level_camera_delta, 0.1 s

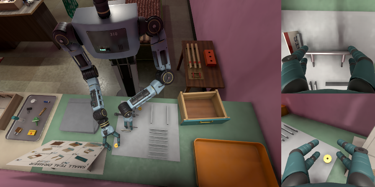R -227 869 90, 38 47 -80, -90 0 -43, 44, tips 18 -30 131, 19 30 131, -19 30 131, -19 -30 131. L -134 910 270, 0 100 1, 9 -1 100, 99, tips 19 57 131, 19 -58 131, -19 -66 131, -19 66 131. Base. Camera 947, -5 88 47, 100 6 0

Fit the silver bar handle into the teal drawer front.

Rt500500499i500500500m500500500r500499500 L500517500500500500501t500500500i500500500m500500500
